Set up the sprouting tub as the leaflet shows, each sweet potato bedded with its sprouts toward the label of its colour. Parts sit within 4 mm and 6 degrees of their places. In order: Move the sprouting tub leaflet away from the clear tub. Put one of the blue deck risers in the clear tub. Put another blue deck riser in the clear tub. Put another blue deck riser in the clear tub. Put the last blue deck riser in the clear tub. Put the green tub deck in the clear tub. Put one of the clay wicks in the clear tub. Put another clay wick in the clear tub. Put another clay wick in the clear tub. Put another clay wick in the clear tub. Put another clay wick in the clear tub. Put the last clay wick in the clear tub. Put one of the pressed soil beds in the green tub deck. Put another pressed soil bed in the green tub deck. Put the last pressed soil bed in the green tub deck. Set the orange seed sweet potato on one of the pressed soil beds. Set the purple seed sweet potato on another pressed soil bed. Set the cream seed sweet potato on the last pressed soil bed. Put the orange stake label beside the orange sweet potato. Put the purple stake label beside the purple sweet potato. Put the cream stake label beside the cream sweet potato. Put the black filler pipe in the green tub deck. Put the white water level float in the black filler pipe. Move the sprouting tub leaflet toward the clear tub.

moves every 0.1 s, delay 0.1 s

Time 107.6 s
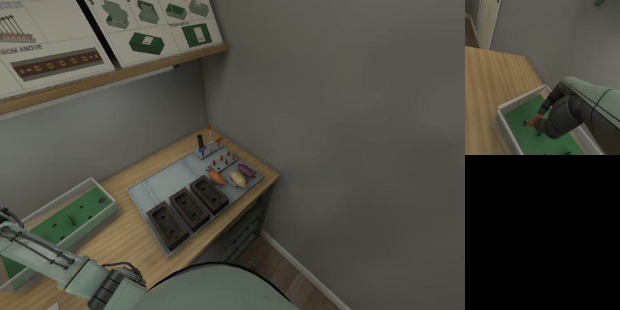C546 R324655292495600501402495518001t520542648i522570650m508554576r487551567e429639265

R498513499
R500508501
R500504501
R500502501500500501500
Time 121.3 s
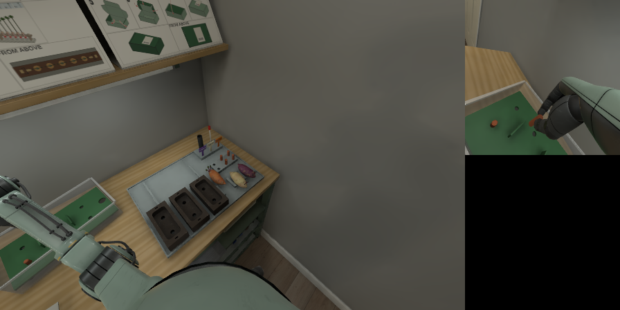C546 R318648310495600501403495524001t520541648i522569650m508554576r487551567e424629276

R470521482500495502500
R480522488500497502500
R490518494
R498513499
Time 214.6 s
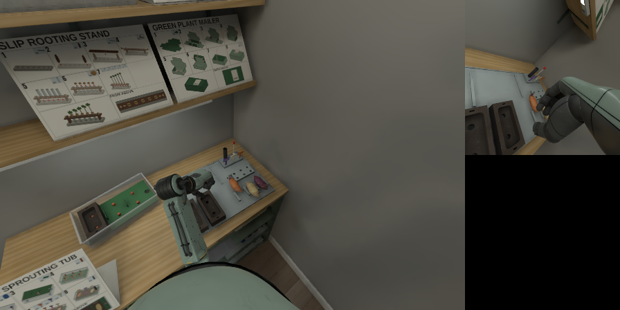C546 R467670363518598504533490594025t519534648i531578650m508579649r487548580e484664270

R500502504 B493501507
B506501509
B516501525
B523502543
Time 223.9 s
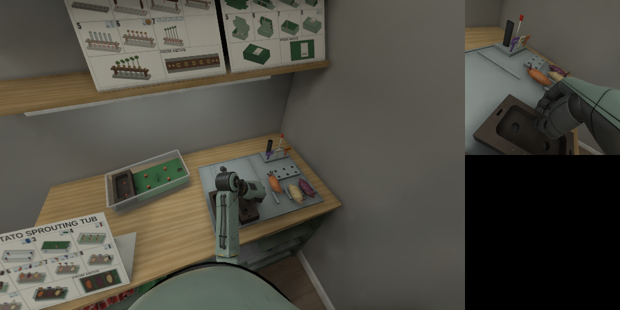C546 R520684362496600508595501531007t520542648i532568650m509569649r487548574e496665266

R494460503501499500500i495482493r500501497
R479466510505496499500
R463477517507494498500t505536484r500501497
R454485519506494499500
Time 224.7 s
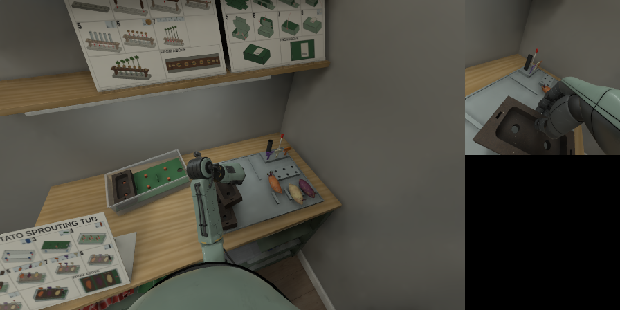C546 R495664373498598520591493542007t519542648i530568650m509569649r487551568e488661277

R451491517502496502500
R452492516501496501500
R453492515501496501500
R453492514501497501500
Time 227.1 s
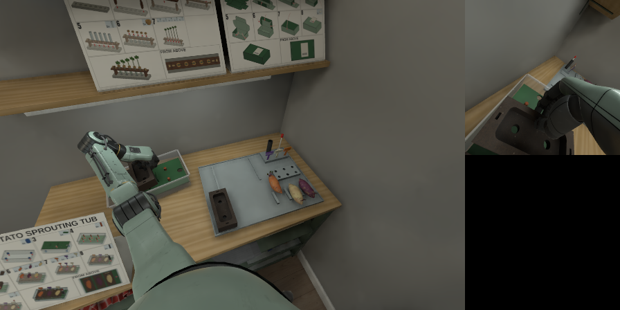C546 R397662390495600507587501549007t519541648i532567650m509569649r487552568e435615306

hold
R501498500499500501500
hold
hold
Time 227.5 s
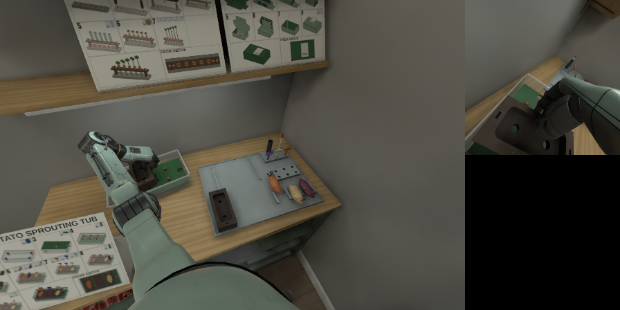C546 R397662390495600507587502549008t520541648i532567650m510569649r487552568e435615306

R500499500
hold
hold
R501499500500501502500
R501500500499503503500
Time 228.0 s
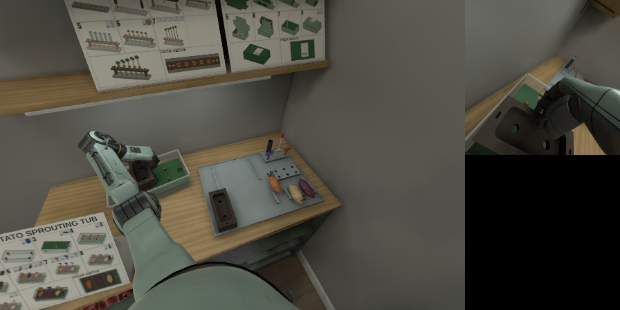C546 R397662390494600506587502549008t520541648i532567650m510569649r487552568e435615306

R502501500498503504500
R501501500498502504500
R501505499
R500508499499501501500
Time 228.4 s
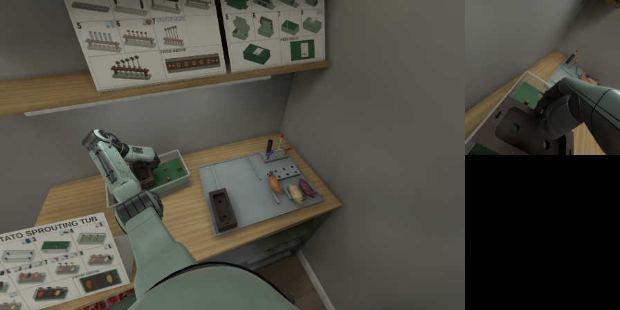C546 R397664391489599505589507546007t520541648i532567650m510569649r487552568e436615307

R500511500
R500512501
R501514500
R501514499
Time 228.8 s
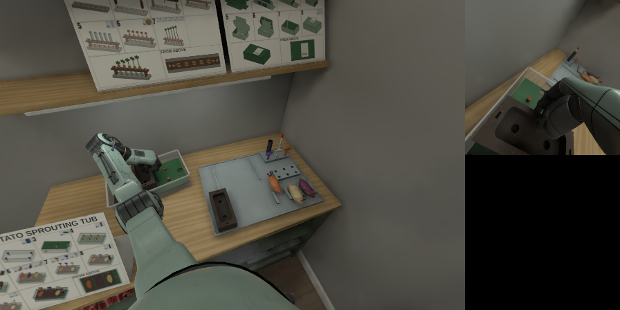C546 R397669391489599504589508545008t520541648i532567650m510569649r487552568e436615307

R500512499
R500510499
R500506500
hold
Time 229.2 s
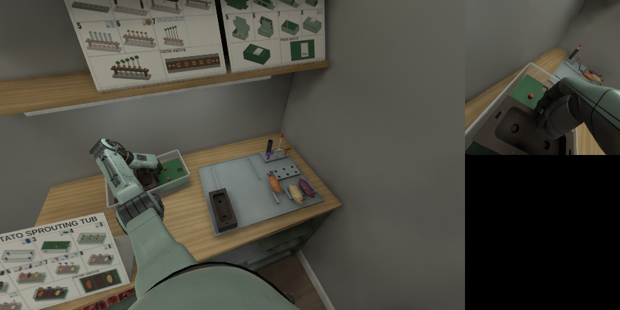C546 R397675390489599504589508545008t520541648i532567650m510569649r487552568e436616307

hold
hold
hold
R500503500500500501500
R499507500t506529489i496487495m498488494
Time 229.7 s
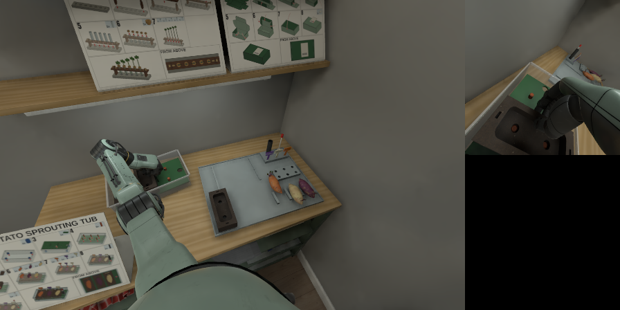C546 R397675390489599504589508545008t520541648i532567650m510569649r487552568e436616307

R500505500t502510497i499496498m499496498
R500500500t500499500i501500500m501500500
Ri501500500m500501500
Ri500501500m500501500
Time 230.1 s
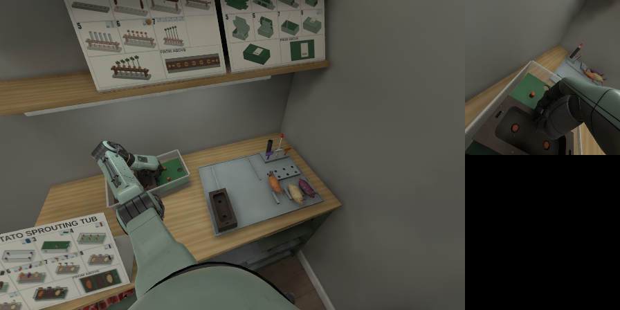C546 R397677391489599504589508545010t520540649i532568650m510570649r487552568e436616307

Rt500500499m500501500
Rt500498500i500503500m500503500
Rt500496500i500508500m500507500r500498503
Ri499509500m499508501r500497507
Rt500499500m499507501r500497508
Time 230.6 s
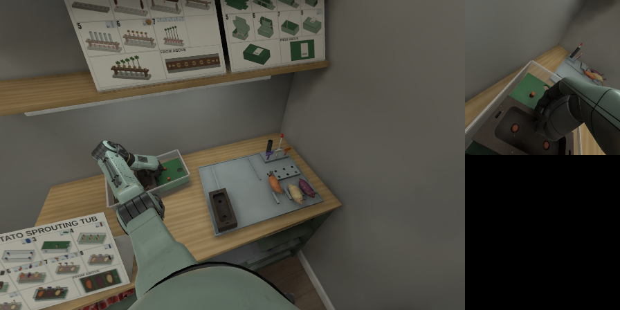C546 R397677391488599504589509545016t520537649i533572650m509573649r487551568e436616307

R500499500i498502500m499507501r500499507
R500490500t500499500i499501500m499507501r500500505
R502481500r500500503
R511479500502500500500m500498500
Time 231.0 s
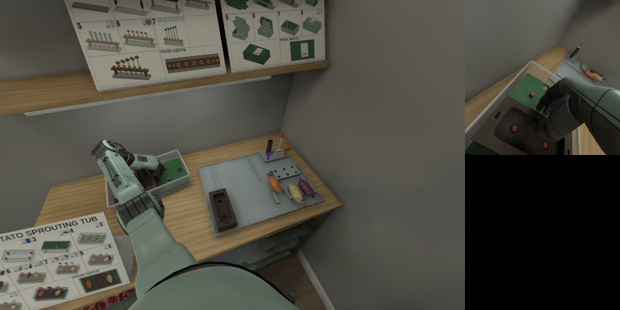C546 R397675390488599504589509545025t520535649i531578650m508581650r487549578e437616307

R522482500503500500500m500496500
R529486499503500500500i500499500r500500501
R536492499504500500500
R541496498505500499500
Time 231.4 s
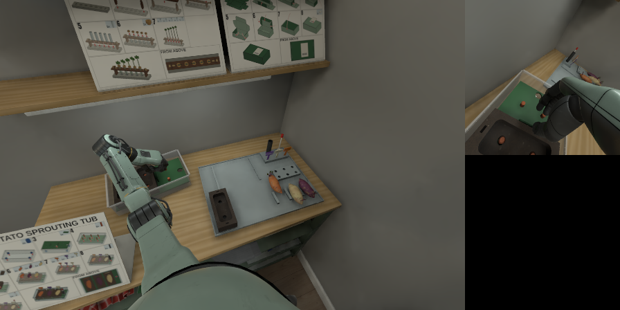C546 R405667391488599508589507545026t520534649i531579650m508579650r487549579e442625305

R547498496506500499500
R552499494506500499500
R554501491505501499500
R552502489505502499500
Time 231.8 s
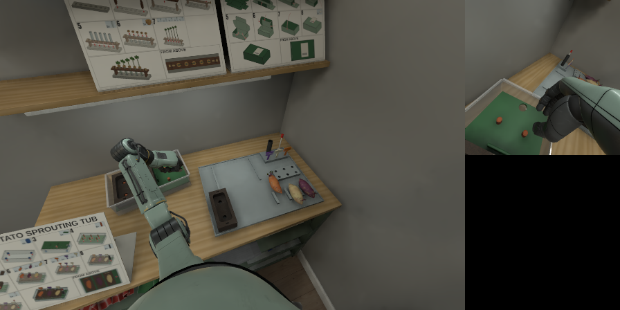C546 R425666389488598516589503546025t520534649i531578650m508579650r487549580e455640298

R550505486504502499500
R549507483503502499500
R549508480502503499500
R548508477501504500500
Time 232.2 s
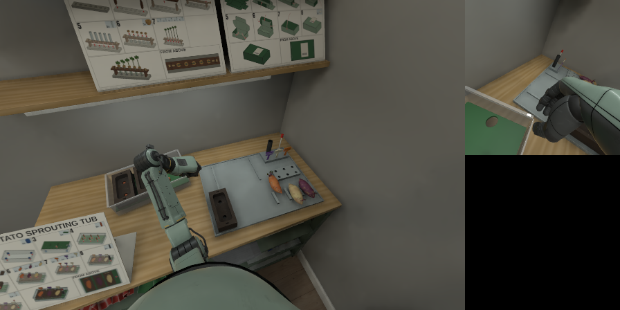C546 R448667383489597523590500544025t520534649i531578650m508579650r487549580e468652288

R548508474501504500500
R547507473501503500500
R545507472500504500500
R544506471500504500500
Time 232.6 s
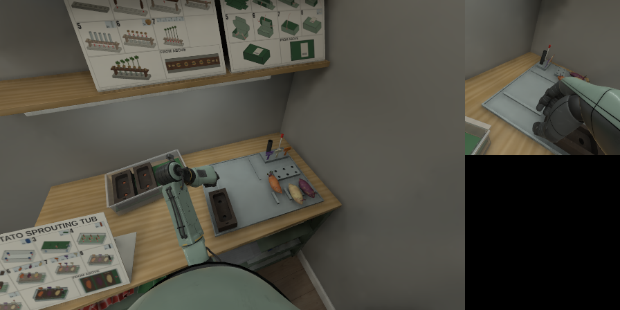C546 R469670373489596526592500540025t520534649i531578650m508579650r487549580e481661275

R543506470499504500500
R541507469499505500500
R535510473498504500500
R526514479497504500500
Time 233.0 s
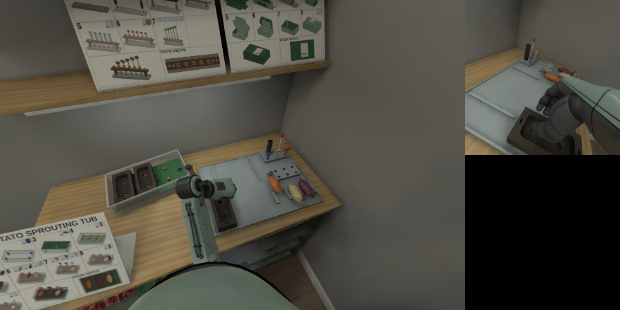C546 R488673359489596526594501534025t520534649i531578650m508579650r487549580e490666262

R514515488
R505513496
R501509500
R500505500
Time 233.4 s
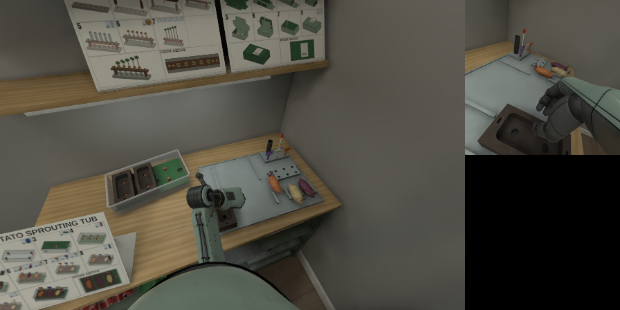C546 R496679353490597524595502531025t520534649i531578650m508579650r487549580e493667254

R500502500
R500501500
hold
hold
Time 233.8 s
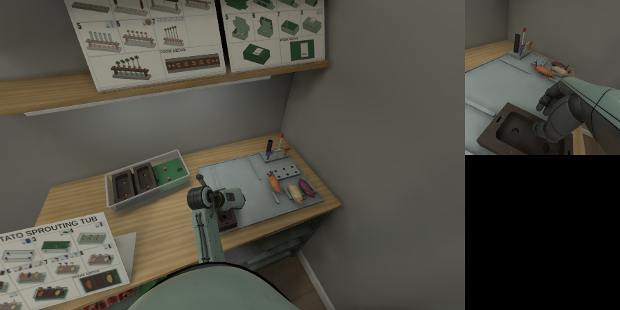C546 R496680353490597524595502530025t520534649i531578650m508579650r487549580e493667254

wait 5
R500506500
R499513500500501500500
R499514499
R500510500
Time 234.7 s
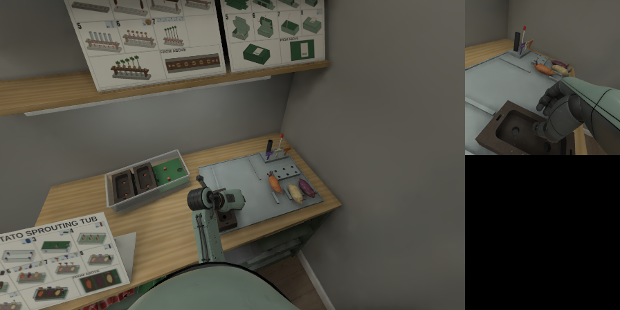C546 R496683353490597524595502530025t520534649i531578650m508579650r487549580e494667253

R500505500
hold
R500500500
Rt499502500i500498500m500498500
Rt499505500i500495500m500495500
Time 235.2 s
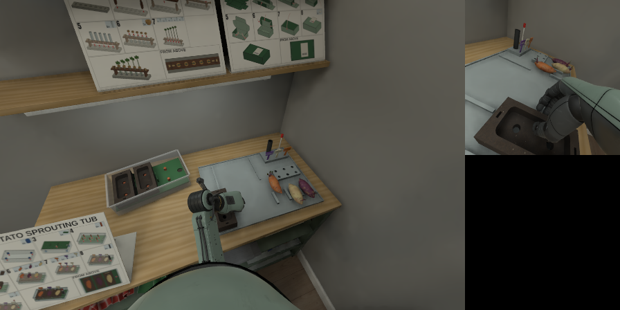C546 R496686353491597524596502530025t520534649i531578650m508579650r487549580e494667251

Rt500505500i500495500
Rt500505500i500494500m500495500
Rt500505500i500494500m500495500
Rt500505500i500494500m500495500
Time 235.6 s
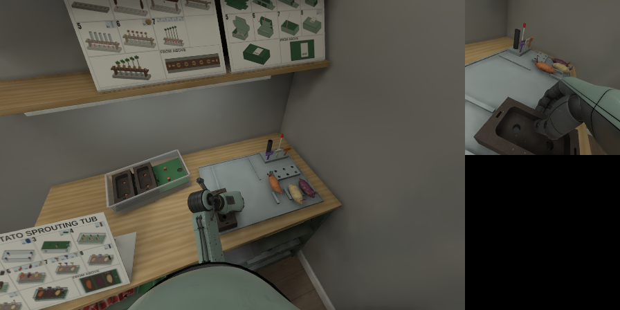C546 R496686353491597524596502530013t519540649i531572650m508573650r487549580e494667251

Rt500501499i500498499m500499499
Rt501514495i498492497m500494497r500500498
Rt503528489i497486494m499488494r500500496
Rt505536483i496481492m499483491
R500498500t505535484r500500496
